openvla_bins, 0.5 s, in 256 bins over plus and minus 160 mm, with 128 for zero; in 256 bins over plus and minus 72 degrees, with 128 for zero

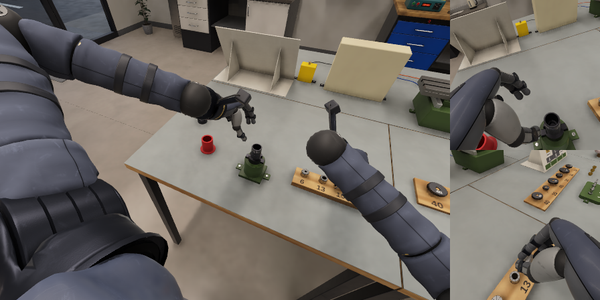R 324 35 592, 9 21 97, 99 12 -12, 0, tips 15 40 124, 16 54 126, 6 43 74, -10 40 65, -21 39 59. L 65 -64 608, 42 63 65, -34 78 -53, 53, tips 15 -13 124, 24 -80 125, 6 -81 126, -10 -40 66, -21 -39 59. Base. Camera 1453, 0 -68 -73

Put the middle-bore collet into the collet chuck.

129 129 129 124 126 123 0 128 118 129 127 137 129 128 128 128 128 128 128 128 128 128 117 122 129 132 130 132 140 128 128 128 128 128 128 128 128 128 128 128 128 128 128 128 128 128 128
